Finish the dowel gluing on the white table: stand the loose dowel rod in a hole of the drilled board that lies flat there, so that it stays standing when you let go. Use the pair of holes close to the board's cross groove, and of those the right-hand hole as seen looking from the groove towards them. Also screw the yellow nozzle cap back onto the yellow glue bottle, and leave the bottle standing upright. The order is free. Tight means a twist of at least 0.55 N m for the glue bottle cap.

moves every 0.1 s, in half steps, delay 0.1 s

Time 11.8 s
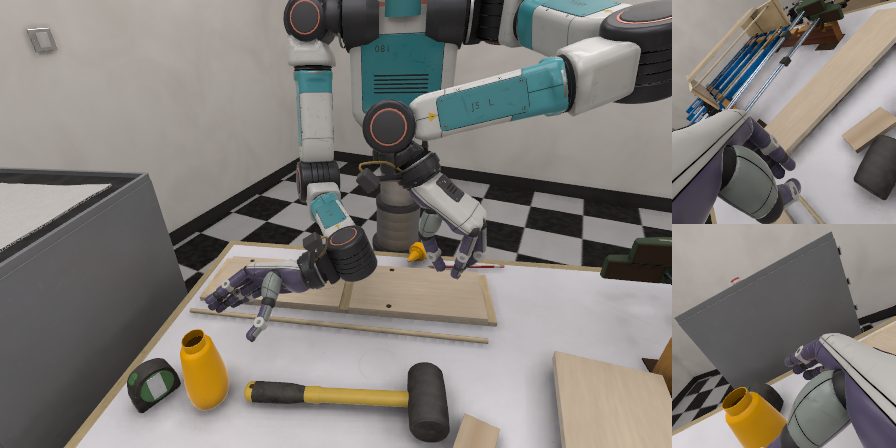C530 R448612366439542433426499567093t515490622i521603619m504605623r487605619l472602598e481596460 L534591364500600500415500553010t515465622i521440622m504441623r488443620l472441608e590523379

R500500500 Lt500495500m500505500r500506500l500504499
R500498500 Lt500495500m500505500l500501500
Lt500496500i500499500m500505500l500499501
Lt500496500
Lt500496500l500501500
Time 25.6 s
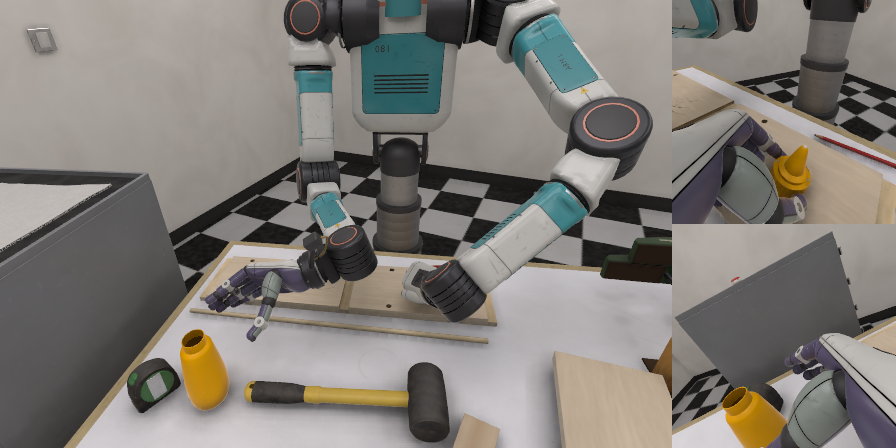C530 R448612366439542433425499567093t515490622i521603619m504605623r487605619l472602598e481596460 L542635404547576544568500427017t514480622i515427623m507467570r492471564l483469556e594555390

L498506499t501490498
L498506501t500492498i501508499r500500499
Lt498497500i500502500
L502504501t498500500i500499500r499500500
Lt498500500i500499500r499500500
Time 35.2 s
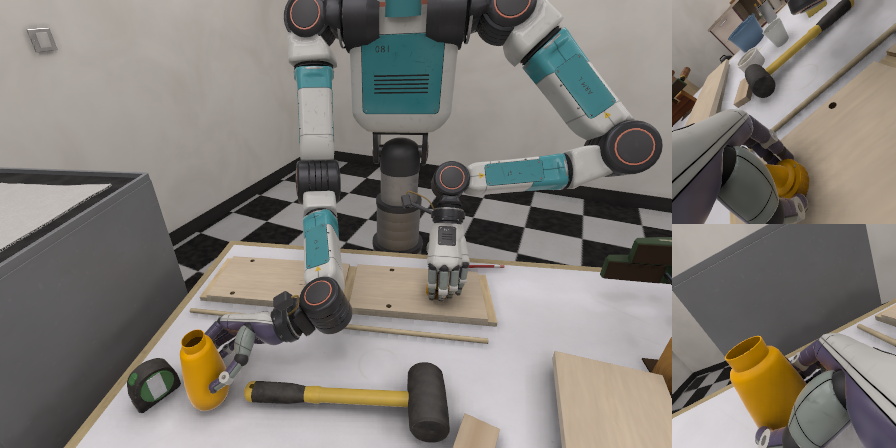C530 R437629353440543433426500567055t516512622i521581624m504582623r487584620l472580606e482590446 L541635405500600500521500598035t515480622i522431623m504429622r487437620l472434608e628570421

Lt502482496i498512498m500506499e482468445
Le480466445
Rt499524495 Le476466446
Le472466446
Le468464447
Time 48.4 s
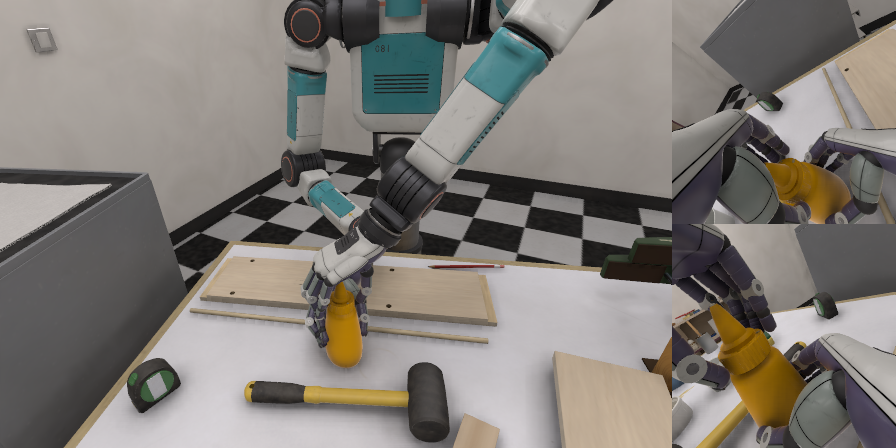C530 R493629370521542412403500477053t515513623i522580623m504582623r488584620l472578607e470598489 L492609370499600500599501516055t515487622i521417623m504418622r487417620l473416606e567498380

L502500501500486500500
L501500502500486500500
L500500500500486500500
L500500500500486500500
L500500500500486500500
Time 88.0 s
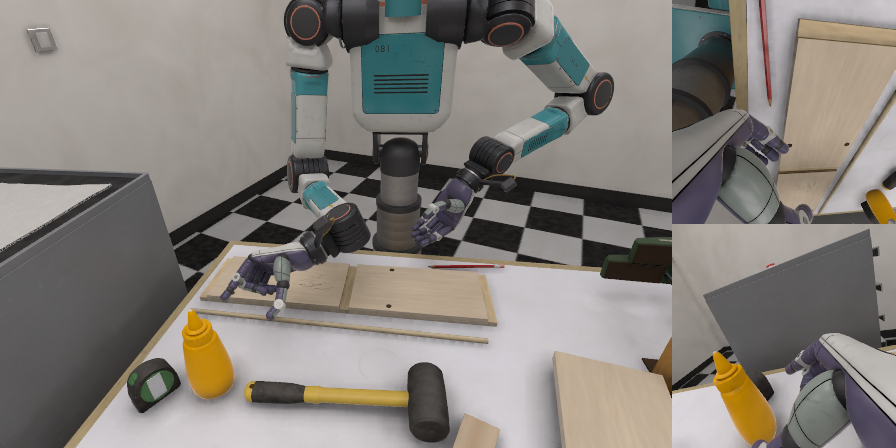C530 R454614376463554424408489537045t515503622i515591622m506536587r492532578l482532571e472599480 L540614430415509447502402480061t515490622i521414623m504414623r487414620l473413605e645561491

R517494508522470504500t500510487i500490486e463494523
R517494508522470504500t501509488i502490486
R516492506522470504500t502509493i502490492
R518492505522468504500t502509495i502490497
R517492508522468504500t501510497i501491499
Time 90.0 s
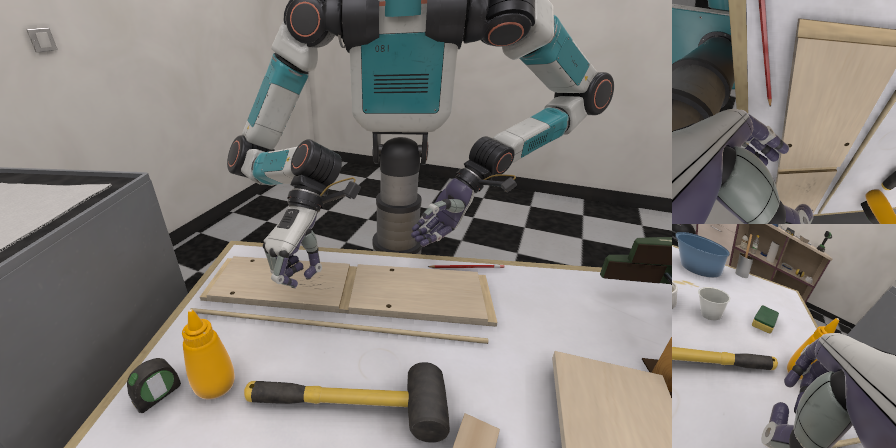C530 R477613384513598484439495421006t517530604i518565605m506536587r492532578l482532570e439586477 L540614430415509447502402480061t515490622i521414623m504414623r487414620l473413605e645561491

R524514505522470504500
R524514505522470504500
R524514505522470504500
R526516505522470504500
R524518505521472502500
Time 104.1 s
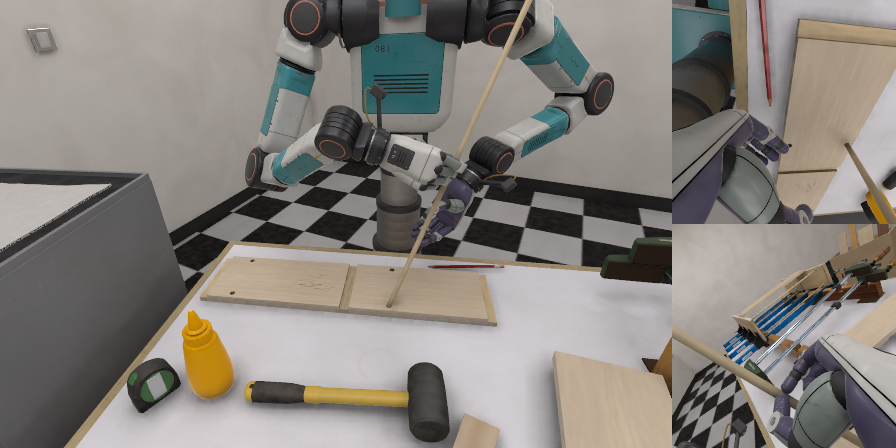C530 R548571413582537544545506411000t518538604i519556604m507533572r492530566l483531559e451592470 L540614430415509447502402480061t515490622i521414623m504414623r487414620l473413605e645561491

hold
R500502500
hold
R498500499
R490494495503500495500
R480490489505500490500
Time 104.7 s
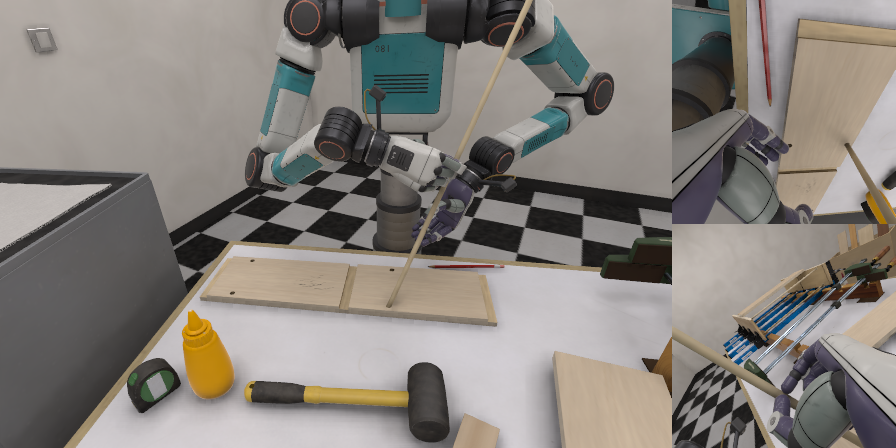C530 R547571413583535544545506411000t518538604i519556604m507533572r492530566l483531559e450592471 L540614430415509447502402480061t515490622i521414623m504414623r487414620l473413605e645561491

R461484480508500485500
R446480472510500478500
R439482468514500475500
R439486468514500475500
R441490469512500478500
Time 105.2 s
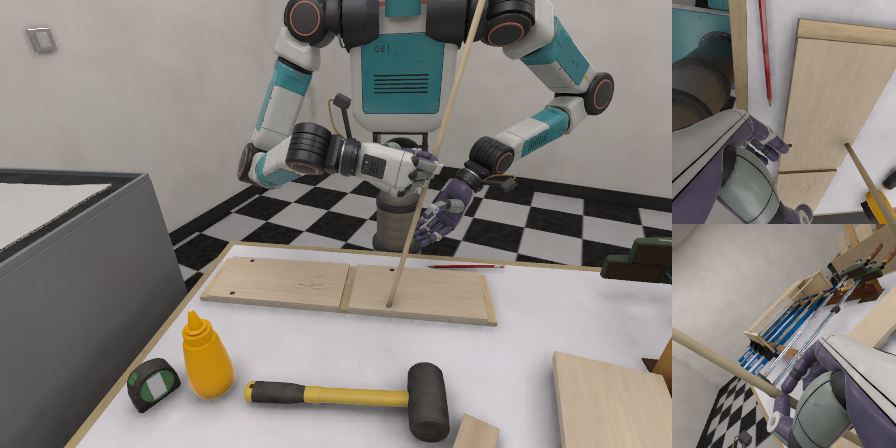C530 R533566406587515546546507411000t518538604i519556604m507533572r492530566l483531559e445590473 L540614430415509447502402480061t515490622i521414623m504414623r487414620l473413605e645561491

R446494472511500480500
R454498476510500483500
R460502478508500483500
R468502484507500488500
R476502488504500493500
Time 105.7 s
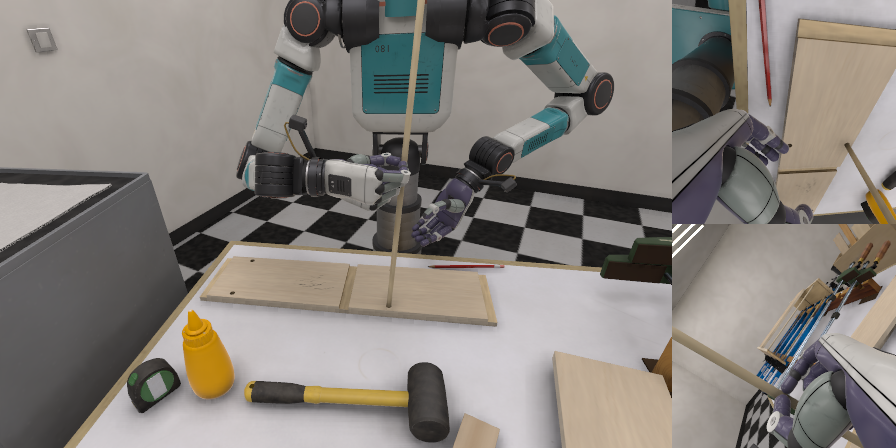C530 R521564399588496547547507412000t518538604i519556604m507533572r492530566l483531559e445590474 L540614430415509447502402480061t515490622i521414623m504414623r487414620l473413605e645561491

R488504495503500495500
R498502499
hold
hold
Rt500502498i500498499r500500499
Rt501500500i500499500r500500501l500500501
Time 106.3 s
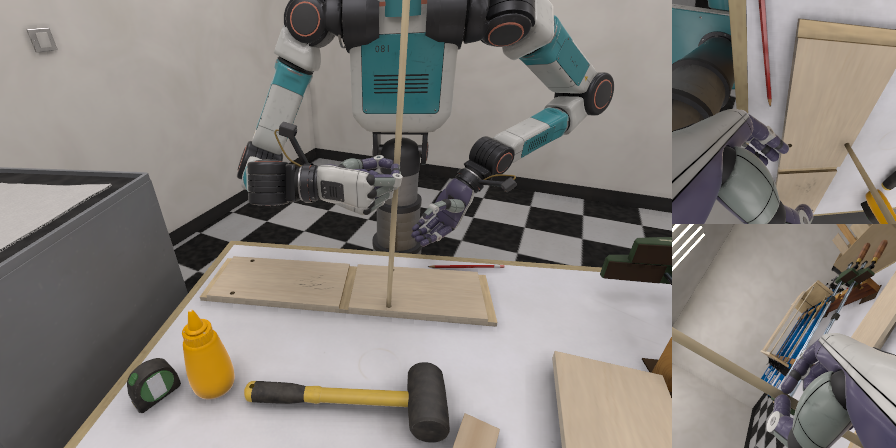C530 R519565399588494547547507412000t518538604i519556604m507533572r492530566l483531559e445590474 L540614430415509447502402480061t515490622i521414623m504414623r487414620l473413605e645561491

Rt500499500i500501500r499500500l499500500
R500500500r500500499l501500500
Rt500498500i500502500r500500499l501500500
Rt499496500i499505501m500500505r500500503l500500502
Rt500493501i499508501m500502506r499501505l500499506
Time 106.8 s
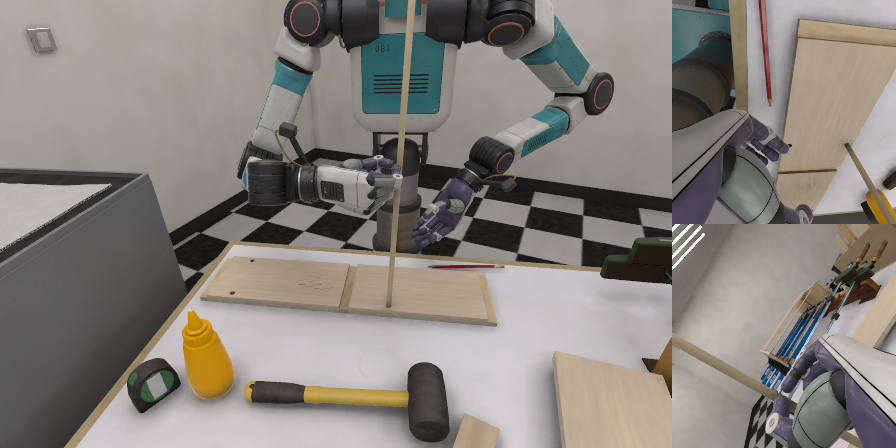C530 R519565399588494547547507412000t518535604i519558604m507533573r492529567l482531559e445590474 L540614430415509447502402480061t515490622i521414623m504414623r487414620l473413605e645561491

Rt499491500i498510501m500502507r499501506l500500505
Rt499491500i499509501m499502506r499502505l500501508
Rt499495499m499502505r500501503
Rt500498500r500501503l500502506
Rm500501503r500500502l500501502
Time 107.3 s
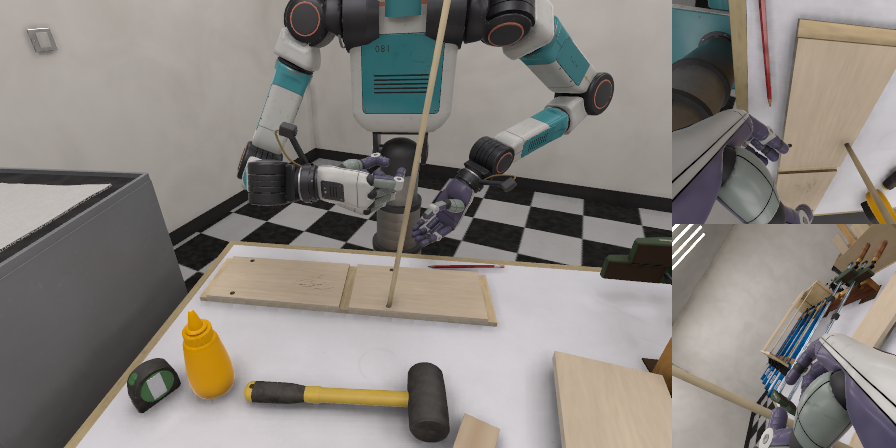C530 R519565399588494547547507412013t517525604i518570606m506536583r492531575l482531568e445590474 L540614430415509447502402480061t515490622i521414623m504414623r487414620l473413605e645561491

R490500495t500498501i499503500r500500502l500501502
R471500485t499495501i499507499m500500502
R452500472t499492502i499509500m500500502r500500501
R441500461t498489506i498510506r500500501l501500501
R432498453t499490507i499506507m500500502
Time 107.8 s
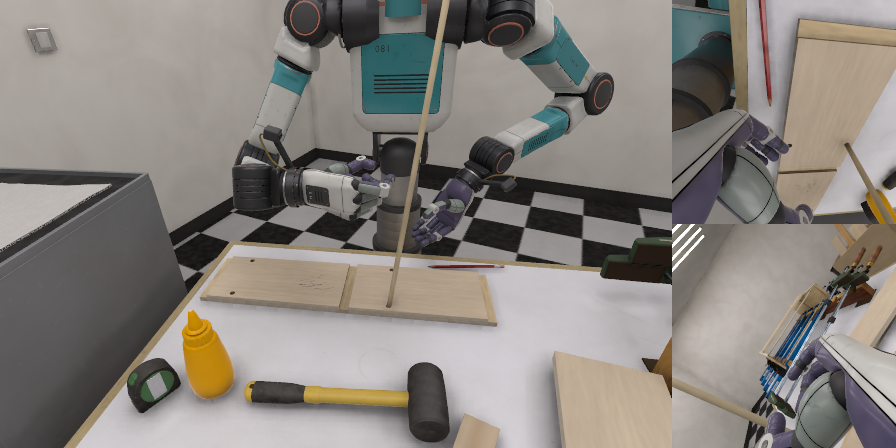C530 R510565393588494547547507412025t516517607i516579607m506536586r492532577l481532570e442588470 L540614430415509447502402480061t515490622i521414623m504414623r487414620l473413605e645561491

R425498449t499493506i499506507
R422500445
R421500444
R440498457
R472498481
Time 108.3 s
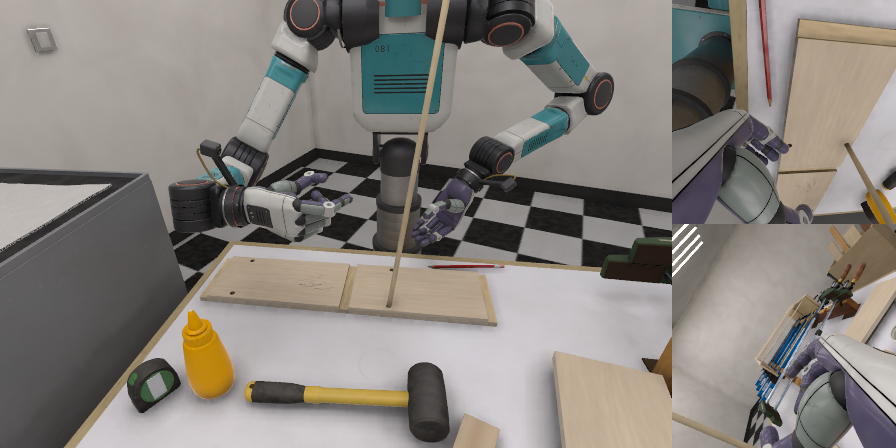C530 R490565379588494547547507412035t515510613i515585614m506536587r492532578l482532570e438582459 L540614430415509447502402480061t515490622i521414623m504414623r487414620l473413605e645561491

hold
hold
hold
R500500500
hold
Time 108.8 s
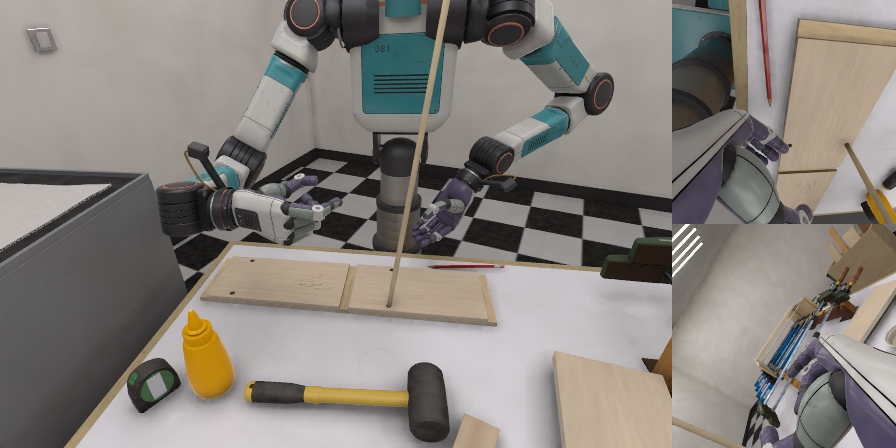C530 R490565379588494547547507412035t515510613i515585614m506536587r492532578l482532570e438582458 L540614430415509447502402480061t515490622i521414623m504414623r487414620l473413605e645561492

hold
hold
hold
hold
hold
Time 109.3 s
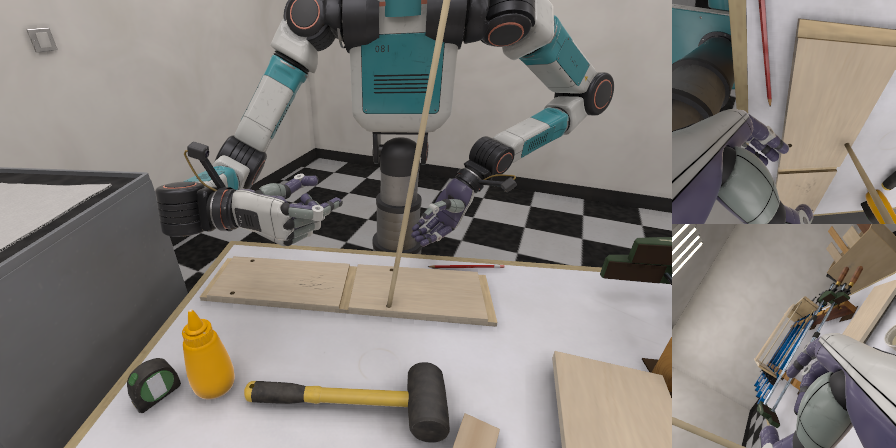C530 R490565379588494547547507412035t515510613i515585614m506536587r492532578l482532570e438582458 L540614430415509447502402480061t515490622i521414623m504414623r487414620l473413605e645561491

done
